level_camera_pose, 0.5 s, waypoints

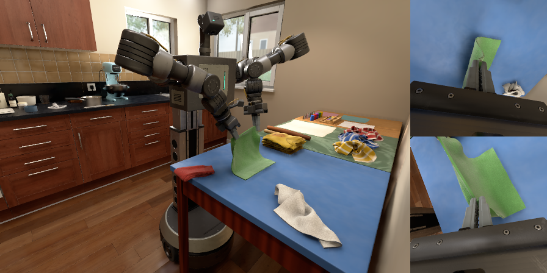R 138 270 794, 49 79 37, 47 11 -87, 4. L 265 273 925, 11 96 -25, 68 -26 -69, 3. Base. Camera 1266, 1 33 94, 100 -2 0
R535568448549579537547511413004 L566568481511596475568474431003 B500500500

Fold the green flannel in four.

R528575455549579536541515410000 L561575487504598483569485429001
